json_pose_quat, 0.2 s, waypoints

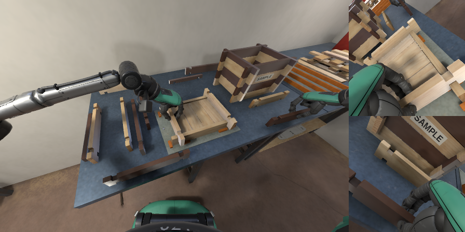R 486 -529 37, 0 -1 -100, 95 32 -1, 9, tips 15 35 124, 23 59 125, 6 58 125, -10 41 58, -21 38 54. L 443 8 65, 1 -2 -100, -32 95 -2, 9, tips 15 -34 124, 23 -58 125, 6 -58 125, -9 -40 62, -20 -38 55. Base. Head 0 41. Camera 146 0 421, 65 0 -76, 0 -100 0
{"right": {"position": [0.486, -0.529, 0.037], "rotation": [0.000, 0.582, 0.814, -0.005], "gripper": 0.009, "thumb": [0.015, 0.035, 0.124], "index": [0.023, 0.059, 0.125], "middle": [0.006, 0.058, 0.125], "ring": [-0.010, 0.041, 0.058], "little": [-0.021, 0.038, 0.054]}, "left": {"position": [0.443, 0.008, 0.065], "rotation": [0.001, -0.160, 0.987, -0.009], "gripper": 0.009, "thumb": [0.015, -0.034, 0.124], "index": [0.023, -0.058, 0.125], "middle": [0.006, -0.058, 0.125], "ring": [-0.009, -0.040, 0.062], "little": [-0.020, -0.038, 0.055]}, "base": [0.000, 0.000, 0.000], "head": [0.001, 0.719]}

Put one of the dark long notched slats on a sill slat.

{"right": {"position": [0.486, -0.499, 0.077], "rotation": [0.000, 0.582, 0.813, -0.002], "gripper": 0.000, "thumb": [0.017, 0.055, 0.115], "index": [0.022, 0.050, 0.121], "middle": [0.005, 0.046, 0.119], "ring": [-0.010, 0.040, 0.058], "little": [-0.020, 0.038, 0.054]}, "left": {"gripper": 0.013, "thumb": [0.015, -0.033, 0.124], "index": [0.023, -0.060, 0.125], "middle": [0.006, -0.059, 0.125], "ring": [-0.010, -0.041, 0.062]}, "base": [0.000, -0.001, 0.001], "head": [0.000, 0.718]}
